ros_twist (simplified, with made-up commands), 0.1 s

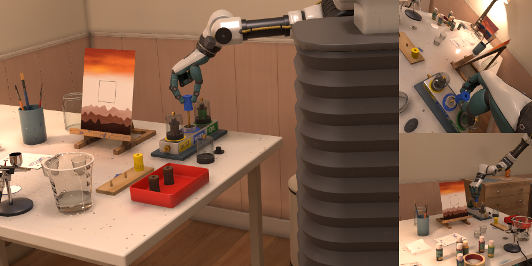R 423 -457 867, 0 0 -100, 100 -9 0, 15, tips 14 31 124, 24 61 125, 5 62 125, -10 43 56, -22 42 51. Base. Camera 205 1306 1338, 10 -95 -31, -99 -9 -6

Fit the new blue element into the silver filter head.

twist: {linear: {x: -0.001, y: -0.001, z: -0.024}, angular: {x: 0.00, y: 0.00, z: 0.00}}
gripper: {position: 0.000}
thumb: {thumb_x: 0.000, thumb_y: 0.000, thumb_z: 0.000}
index: {index_x: 0.000, index_y: 0.000, index_z: 0.000}
middle: {middle_x: 0.000, middle_y: 0.000, middle_z: 0.000}
ring: {ring_x: 0.000, ring_y: 0.000, ring_z: 0.000}
little: {little_x: 0.000, little_y: 0.000, little_z: 0.000}
cmd_vel: {linear: {x: 0.000, y: 0.000}, angular: {z: 0.00}}
